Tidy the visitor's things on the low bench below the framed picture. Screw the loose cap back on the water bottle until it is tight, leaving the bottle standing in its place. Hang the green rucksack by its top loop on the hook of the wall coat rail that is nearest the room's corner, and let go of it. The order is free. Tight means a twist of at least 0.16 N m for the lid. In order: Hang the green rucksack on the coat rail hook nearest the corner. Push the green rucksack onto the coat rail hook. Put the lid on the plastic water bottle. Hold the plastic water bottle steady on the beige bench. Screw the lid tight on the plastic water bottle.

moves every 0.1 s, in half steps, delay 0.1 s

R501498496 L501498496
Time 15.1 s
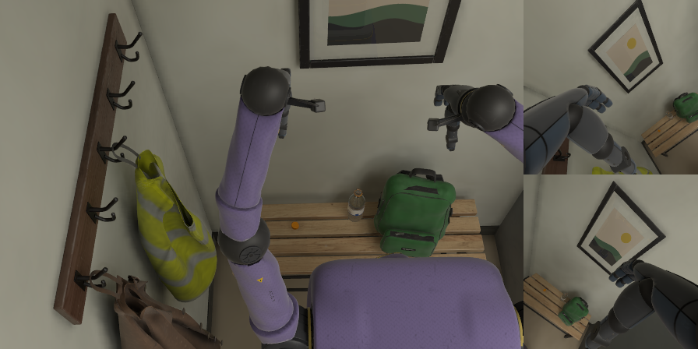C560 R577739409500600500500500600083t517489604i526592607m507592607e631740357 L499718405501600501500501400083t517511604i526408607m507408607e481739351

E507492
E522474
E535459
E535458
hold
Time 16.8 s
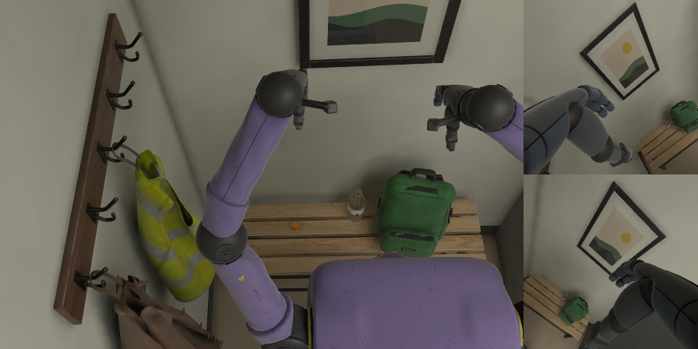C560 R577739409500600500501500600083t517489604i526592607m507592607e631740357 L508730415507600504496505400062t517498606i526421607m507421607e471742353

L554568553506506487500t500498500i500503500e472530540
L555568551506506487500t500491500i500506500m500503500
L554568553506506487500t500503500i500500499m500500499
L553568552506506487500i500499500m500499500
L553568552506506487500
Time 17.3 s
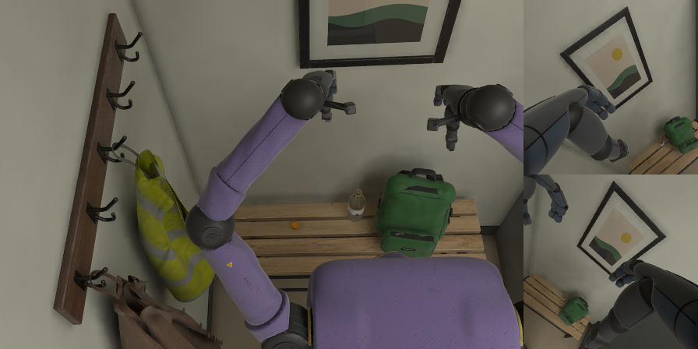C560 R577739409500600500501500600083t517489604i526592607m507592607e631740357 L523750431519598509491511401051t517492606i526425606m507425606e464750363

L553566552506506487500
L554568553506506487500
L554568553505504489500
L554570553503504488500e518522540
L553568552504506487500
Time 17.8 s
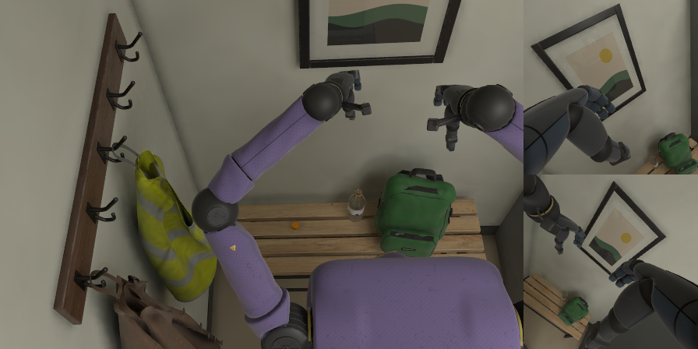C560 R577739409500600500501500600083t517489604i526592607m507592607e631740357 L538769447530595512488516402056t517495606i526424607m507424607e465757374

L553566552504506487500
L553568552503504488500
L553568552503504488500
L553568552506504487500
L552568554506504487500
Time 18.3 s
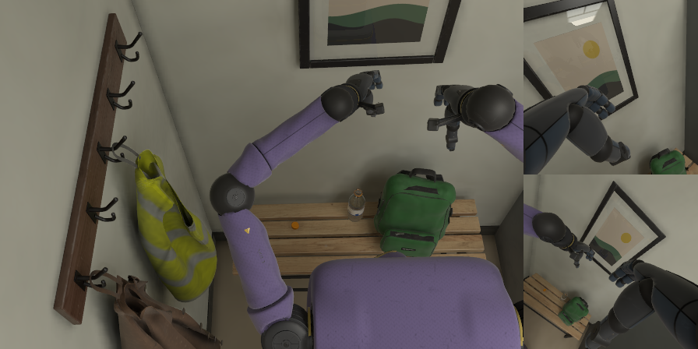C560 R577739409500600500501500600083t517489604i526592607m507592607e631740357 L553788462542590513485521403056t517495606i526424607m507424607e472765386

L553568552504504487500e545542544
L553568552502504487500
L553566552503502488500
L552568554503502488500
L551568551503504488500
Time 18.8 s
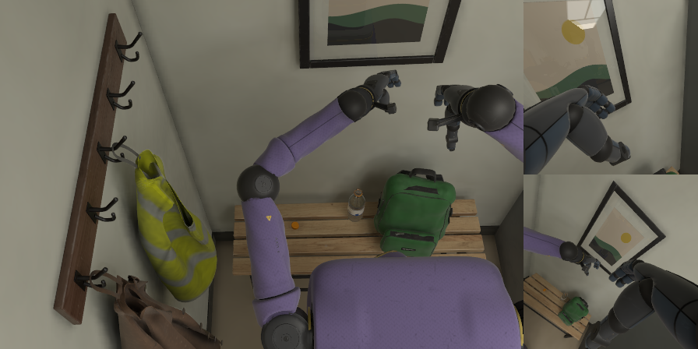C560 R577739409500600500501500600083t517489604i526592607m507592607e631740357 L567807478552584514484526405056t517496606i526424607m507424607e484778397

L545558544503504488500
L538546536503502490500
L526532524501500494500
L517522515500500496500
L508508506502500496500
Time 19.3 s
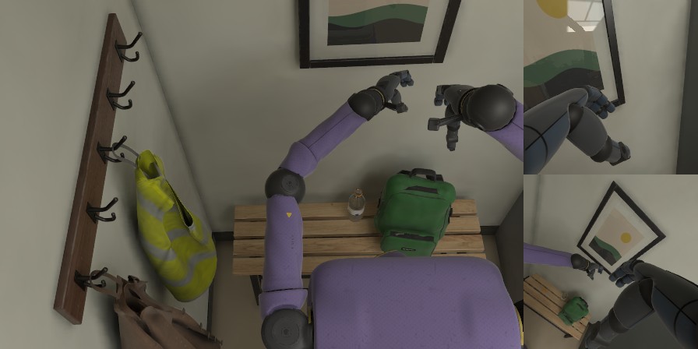C560 R577739409500600500501500600083t517489604i526592607m507592607e631740357 L578821489559580513484528405056t517496606i526424607m507424607e498794404

hold
hold
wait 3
L499494493
L497494492
hold
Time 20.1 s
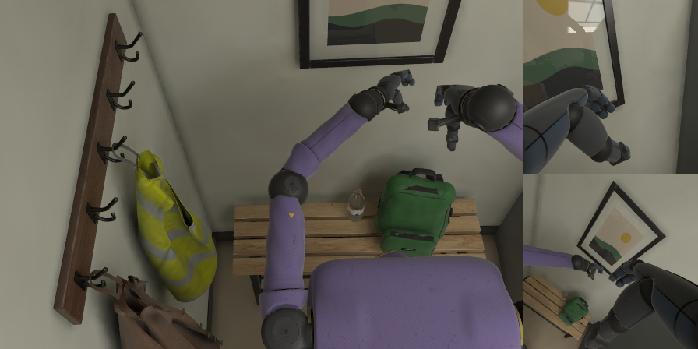C560 R577739409500600500501500600083t517489604i526592607m507592607e631740357 L579822490560579514485528405056t517496606i526424607m507424607e499796405

hold
hold
R499500497 L501498494
R499506497e498512508 L501504494e504510502
R500512496e500522513 L500512496e504522502
R501518498e499528515 L499518497e501530503
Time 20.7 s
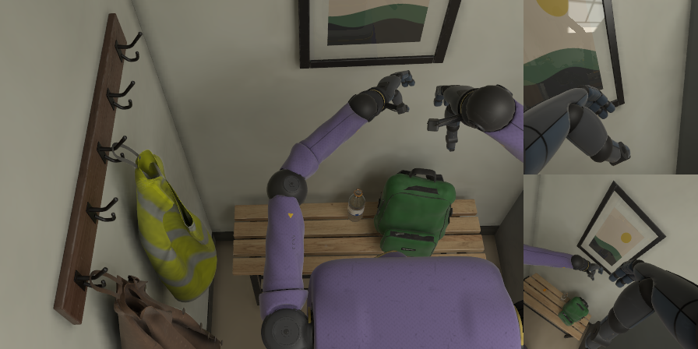C560 R577739409500600500501500600083t517489604i526592607m507592607e631740357 L579822489560579514485528405056t517496606i526424607m507424607e499796405

R501524498e500532513 L499524497e501534503
R500530496e498538513 L499532497e500540504
R500536496e498544513 L500536496e498544504
R499542497e502548514 L498540495e497550505
R499548497e506548516 L498546495e497550505
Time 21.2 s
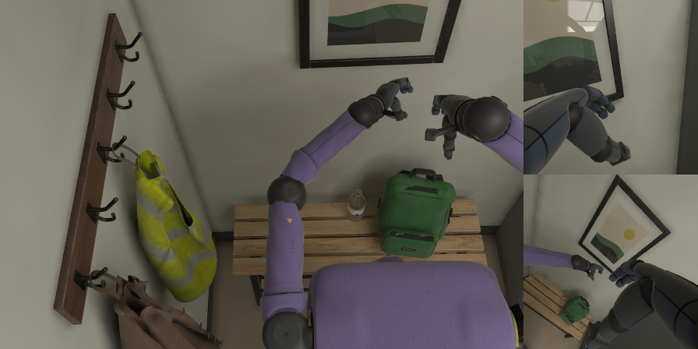C560 R577748409500600500501500600083t517489604i526592607m507592607e632750360 L579831489560579514485528405056t517496606i526424607m507424607e498805406

R499552497e507548517 L500552496e497552505
R499546497e505546513 L499546497e499550506
R501538498e501544512 L499538497e499546506
R500536496e499544511 L500536496e500542504
R500538496e499544511 L501538494e499542506
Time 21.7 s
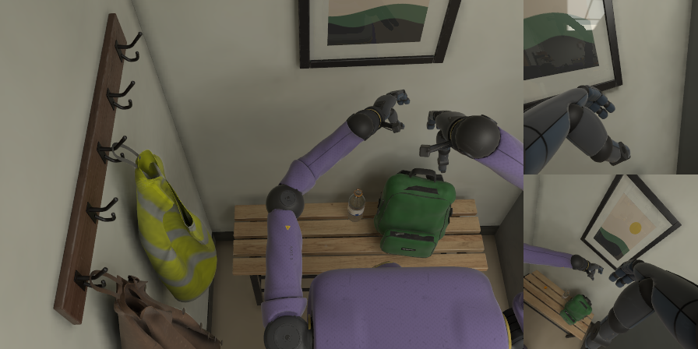C560 R577761410500600500501500600083t517489604i526592607m507592607e633762364 L578844490560579514485528405056t517496606i526424607m507424607e497818407

R499540497e499544511 L500538496e497544505
R499538497e497544510 L499536497e497544505
R499538497e497544510 L499538497e497544507
R499540497e500544513 L500540496e497546507
R499538497e500542513 L500538496e497542507
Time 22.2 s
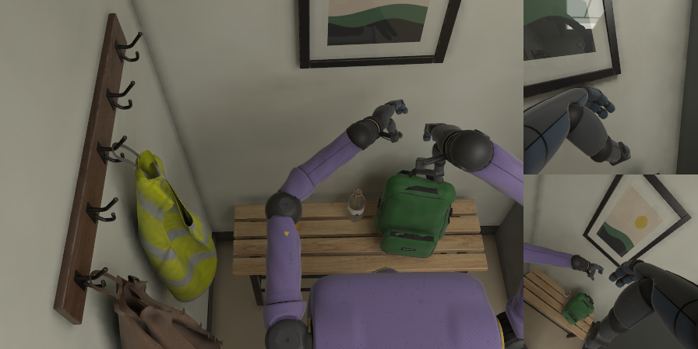C560 R577772410500600500501500600083t517489604i526592607m507592607e633774366 L579855490560579514485528405056t517496606i526424607m507424607e495829408

R501538498e499542511 L498538495e497540507
R501540498e501544512 L499540497e497544507
R499540497e500544513 L499540497e498546508
R499538497e498542513 L500538496e496542509
R500538496e499542511 L500536496e496542509
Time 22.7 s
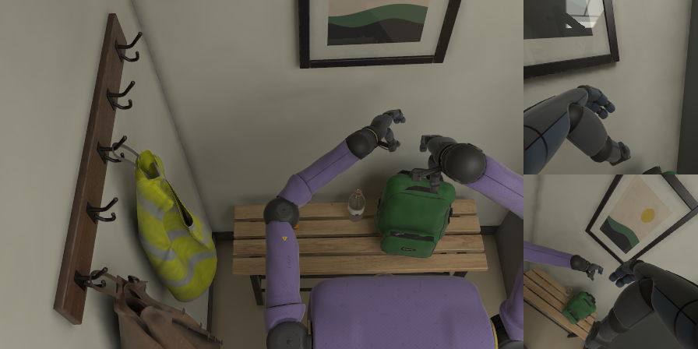C560 R577783410500600500501500600083t517489604i526592607m507592607e634786369 L579867490560579514485528405056t517496606i526424607m507424607e493840410

R500536496e498542513 L499536497e496542509
R499536497e498542513 L499536497e496542509
R499542497e500544513 L499542497e495544511
R499540497e500544513 L500540496e495546511
R501538498e498542513 L500538496e495544511
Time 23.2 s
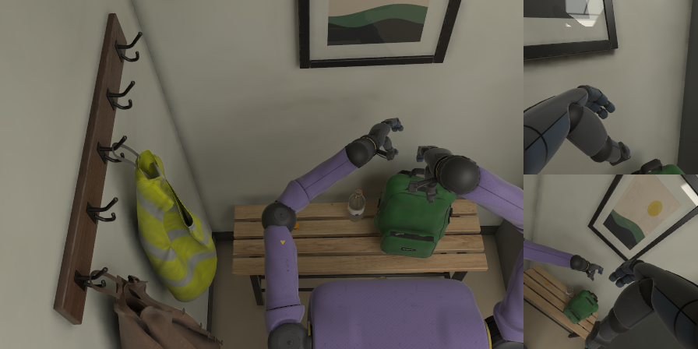C560 R577795410500600500500500600083t517489604i526592607m507592607e634797371 L578878490560579514485528405056t517496606i526424607m507424607e491851412

R501540498e500544513 L500538496e495544511
R499542497e502544514 L499542497497500501500e494546513
R499540497e500542513 L499540497e494546513
R502538496e501540512 L500536496e494544513
R500540496498500499500e502540510 L500538496e494544513
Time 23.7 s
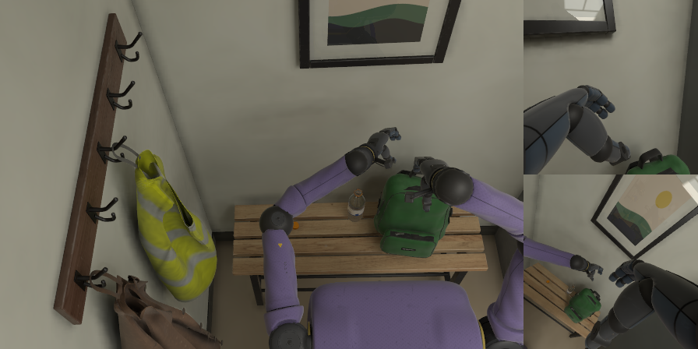C560 R577806410500600500501500600083t517489604i526592607m507592607e635809374 L578890490560579513484527405056t517496606i526424607m507424607e489863415

R500536496e501538507 L499536497e494544513
R499536497e501538507 L499536497e494544513
R501536498e503538508 L500538496e494544513
R501536498e503538508 L502536496e494544513
R499538497e505538509 L501536498e493544514
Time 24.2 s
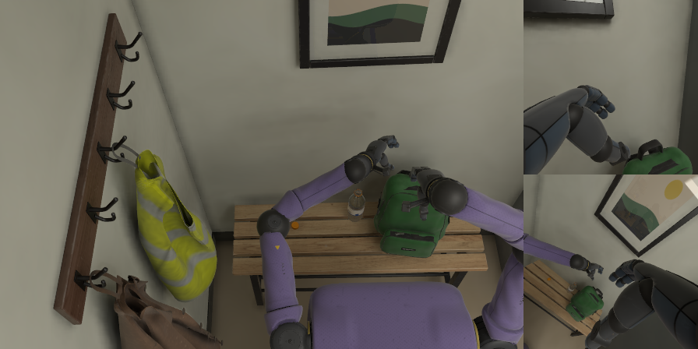C560 R577817410500600499500501600083t517489604i526592607m507592607e635819375 L578901490560579513484527405056t517496606i526424607m507424607e486874419

R500536496e503538508 L500536496e493544514
R500536496e503538508 L500536496e491546514
R500538496e505538509 L499536497e492548516
R501538498e504540511 L500536496e492548516
R500542509e500544518 L500536496e492548516
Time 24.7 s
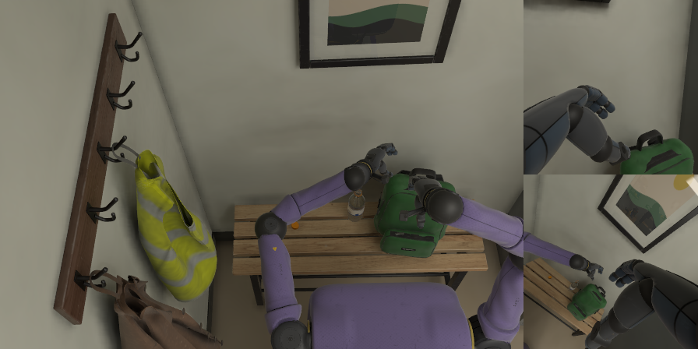C560 R577828410500600499501501600083t517489604i526592607m507592607e637829377 L578911490560579513484527405056t517496606i526424607m507424607e484886422

R499544520497500501500e496546527 L500532496e492548516
R499540521496500500500e493546528 L499526497503500499500e492546516
R498532517496500500500e491538522 L499522497e495540515
R499522511e496528518 L500514496e497532510
R501514507498500499500e499518515 L501506494e501522507
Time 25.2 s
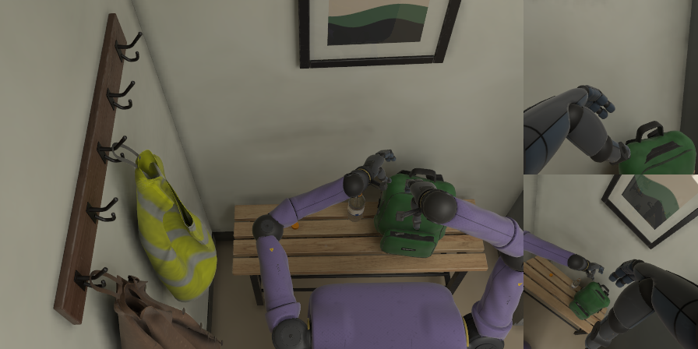C560 R577839415500600496501504600083t517489604i526592607m507592607e636840382 L578920489560579514485528405056t517496606i526424607m507424607e481898427

R501506503e500508509 Le503514504
hold
hold
R501500498 E500529
hold
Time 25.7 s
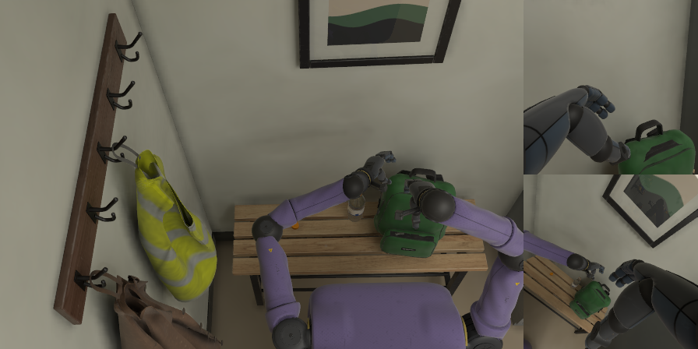C560 R577841416500600496501504600083t517489604i526592607m507592607e636842383 L578921489560579514485529405056t517496606i526424607m507424607e481901427

hold
hold
hold
hold
L513510506501496498500
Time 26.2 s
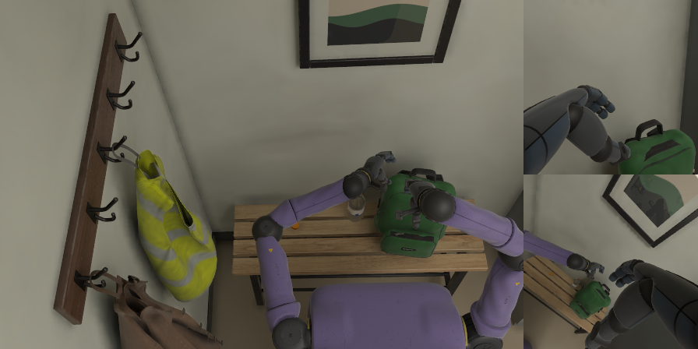C560 R577841416500600496501504600083t517489604i526592607m507592607e636842383 L578921489560579514485528405056t517496606i526424607m507424607e481901427

L528524516501492494500
L545538526500490491500
L553542532500490491500
L559544535502490492500
L557542534501492494500
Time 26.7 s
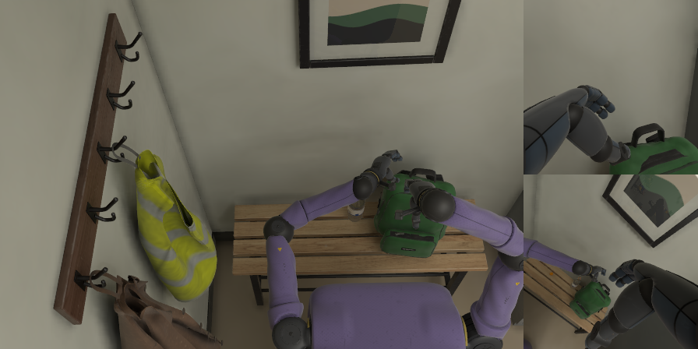C560 R577841416500600495501505600083t517489604i526592607m507592607e636842383 L587929495563576518492529405056t517496606i526424607m507424607e491907430

L543538525500496496500
L529532514
L515522505503498499500
L508514502
L503504499
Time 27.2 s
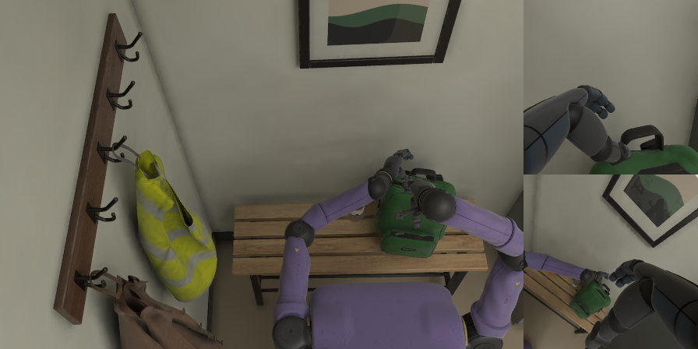C560 R577841416500600496501504600083t517489604i526592607m507592607e636842383 L598939502565573521497529404056t517496606i526424607m507424607e505915430

hold
hold
L508508502
L517520506
L527530509
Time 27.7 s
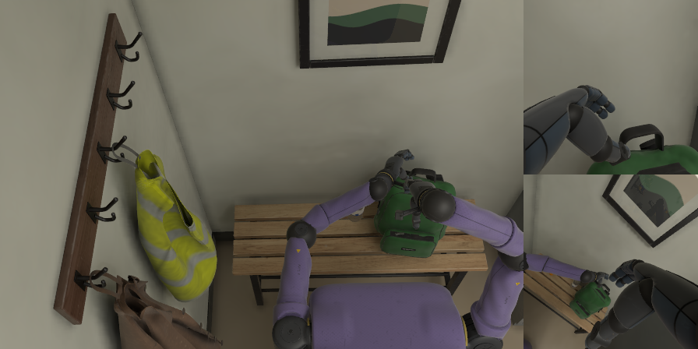C560 R577841416500600496501504600083t517489604i526592607m507592607e636842383 L599941502565573521497530405056t517496606i526424607m507424607e507916429

L530532512
L531534510
L528530507
L522524504
L517518502
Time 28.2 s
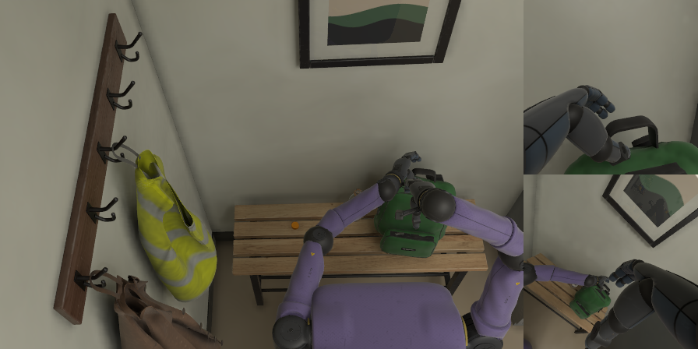C560 R577841416500600495501505600083t517489604i526592607m507592607e636842383 L607950506565573521497530405056t517496606i526424607m507424607e520921426

L511512501
L507510499
L504508497
Lt497501500
hold
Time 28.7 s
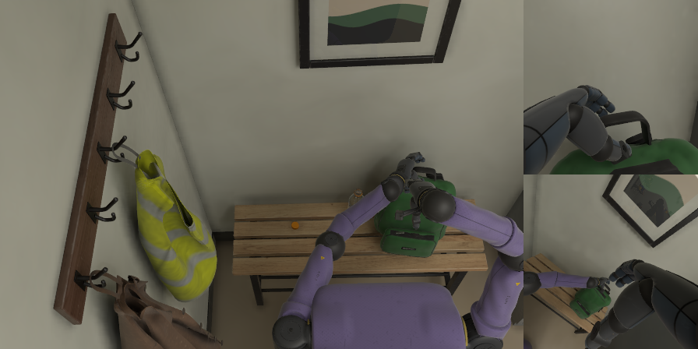C560 R577841416500600496501504600083t517489604i526592607m507592607e636842383 L611953507565573521497530404056t519495606i526424607m507424607e528922423

hold
L496498494t497496500i500505500m500505500
L494496490t498496500
R497498496 L492494489t499496500i500505500m500505500
L491492491t500497500i500505500m500505500
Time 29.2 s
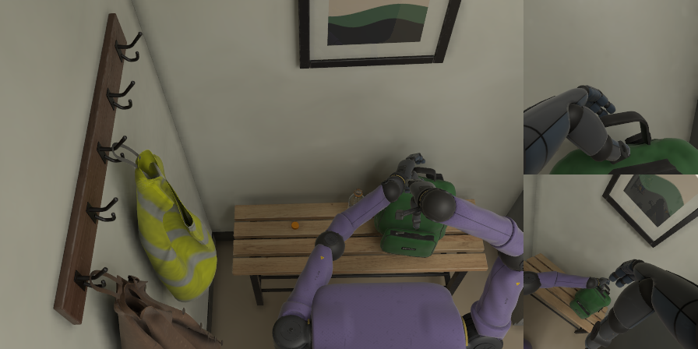C560 R577842416500600495501505600083t517489604i526592607m507592607e636842383 L611953506565573521497530404050t517493606i526427607m507427607e527922424

L494490490t500497500i500505500m500505500
L494490490t500497500i500505500m500505500
Lt500497500i500505500m500505500
Lt500496500i500505500m500505500
Lt500496500i500506500m500506500
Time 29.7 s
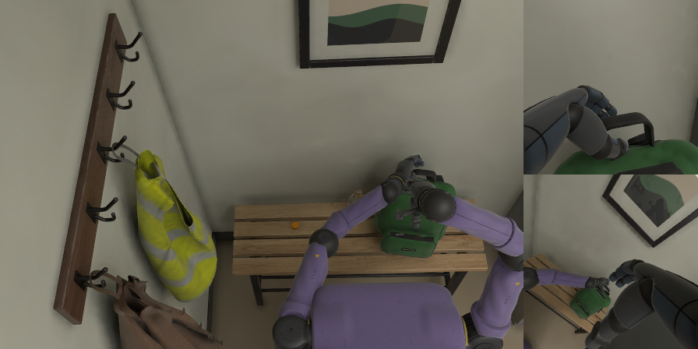C560 R577842416500600495501505600083t517489604i526592607m507592607e636842383 L609952505565573521498530405039t517489606i526435607m507435607e523922425

Lt500496500i500506500m500506500
Lt500495500i500506500m500506500
Lt500495500i500506500m500506500
Lt500495500i500506500m500506500
Lt500495500i500506500m500506500
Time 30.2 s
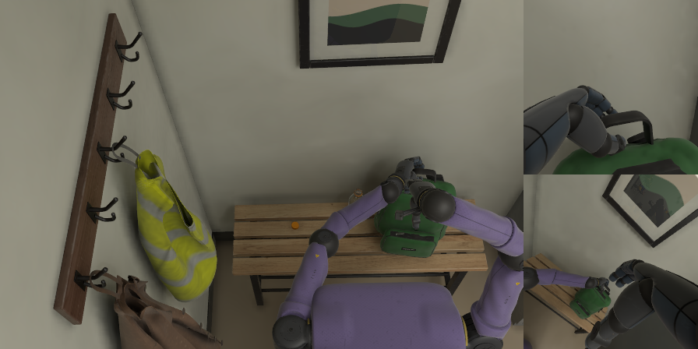C560 R577842416500600495501505600083t517489604i526592607m507592607e636842383 L609952505565573521497530405023t517482606i526444607m507444607e523922425

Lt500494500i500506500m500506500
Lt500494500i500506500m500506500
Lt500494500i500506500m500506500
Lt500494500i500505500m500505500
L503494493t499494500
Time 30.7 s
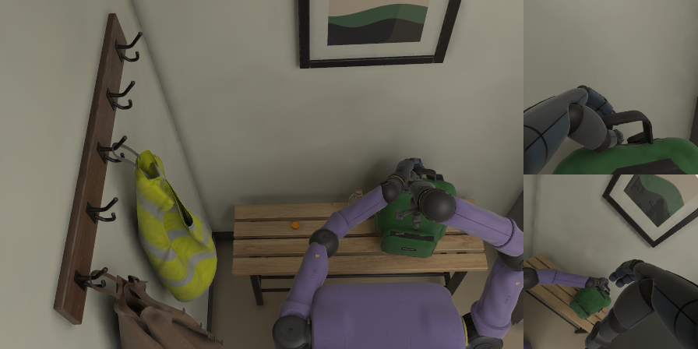C560 R577842416500600495501505600083t517489604i526592607m507592607e636842383 L609952505565573521497530405006t517474606i526453607m507453607e523922425

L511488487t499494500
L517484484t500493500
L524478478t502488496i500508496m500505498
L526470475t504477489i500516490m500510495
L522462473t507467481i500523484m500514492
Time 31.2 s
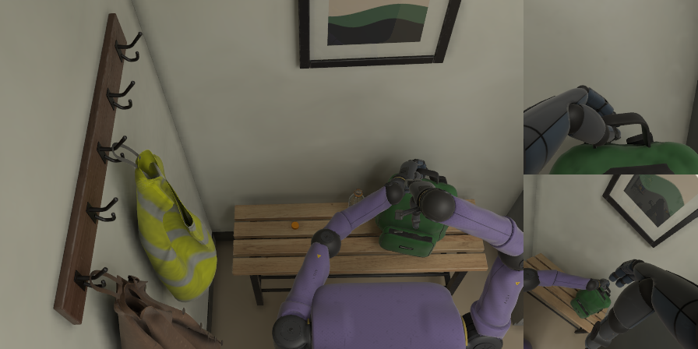C560 R577842416500600495501505600083t517489604i526592607m507592607e636842383 L613951503565573521497529404000t514468606i526456607m507456607e525921424

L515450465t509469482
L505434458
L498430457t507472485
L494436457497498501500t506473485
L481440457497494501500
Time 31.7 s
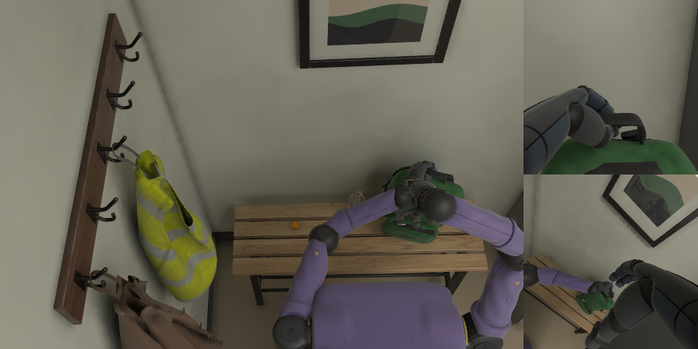C560 R577841416500600495501505600083t517489604i526592607m507592607e636842382 L617940495565573522498530405000t516464604i526459605m507459605e522915426

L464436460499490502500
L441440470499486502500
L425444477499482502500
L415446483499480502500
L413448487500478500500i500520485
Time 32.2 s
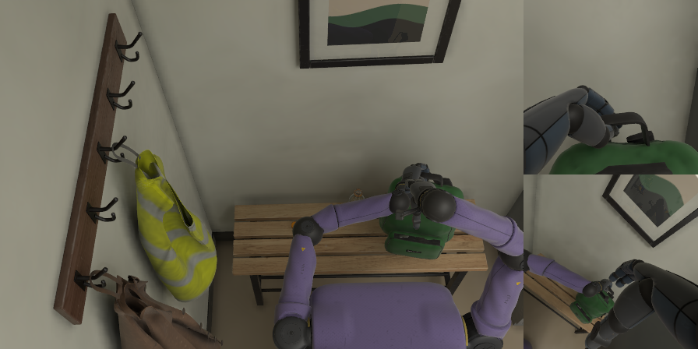C560 R577841416500600495501505600083t517489604i526592607m507592607e636842383 L607927486562573528508530405000t516464604i526459605m507459605e509907429

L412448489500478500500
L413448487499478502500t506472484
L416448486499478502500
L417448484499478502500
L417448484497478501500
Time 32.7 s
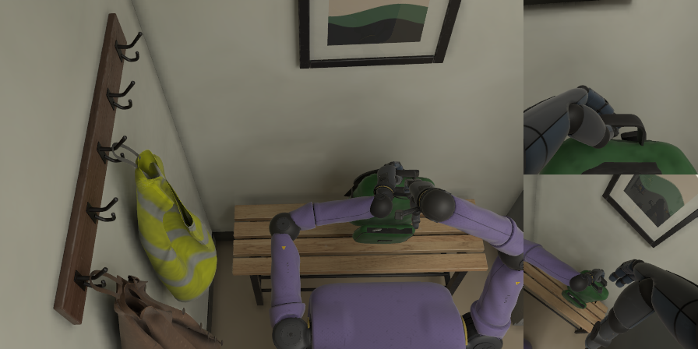C560 R577842416500600495501505600083t517489604i526592607m507592607e636842383 L584916483555573540527530408000t516464604i526459605m507459605e492900429

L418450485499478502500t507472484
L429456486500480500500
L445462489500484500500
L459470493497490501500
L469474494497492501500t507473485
